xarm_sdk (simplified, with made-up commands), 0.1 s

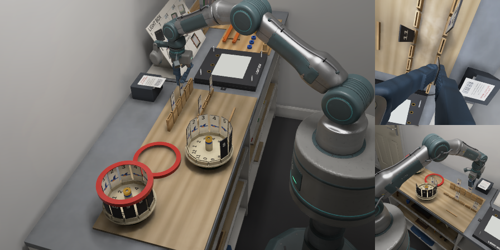R 586 -444 146, 0 1 -100, 95 -30 0, 2. Base. Camera 455 1032 1175, 6 -75 -65, -100 -2 -7
arm.set_servo_cartesian([586.4, -443.7, 145.9, -179.8, -0.3, 72.4])
arm.set_gripper_position(17)
base.move(0.0, 0.0, 0.0)

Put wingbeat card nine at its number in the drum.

arm.set_servo_cartesian([584.6, -438.2, 174.6, -179.8, -0.6, 73.7])
arm.set_gripper_position(0)
base.move(0.0, -0.1, 0.0)
